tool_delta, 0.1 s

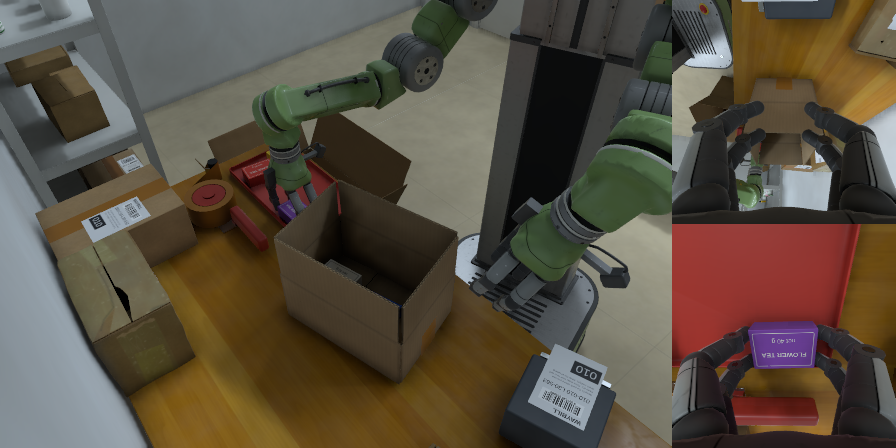R -142 761 851, 0 100 0, 61 0 -79, 67, tips 19 -42 146, 18 41 147, -18 41 147, -18 -42 147. L 177 546 458, -34 91 26, -60 0 -80, 44, tips 19 30 147, 18 -30 146, -18 -30 147, -18 31 146. Base. Camera 1536, -5 69 73, 100 7 0

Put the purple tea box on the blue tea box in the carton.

R500500488500500500485t500508499i500488499m500488499r500513499 L500500500500500500501t500500500i500500500m500500500r500500500 B500500500
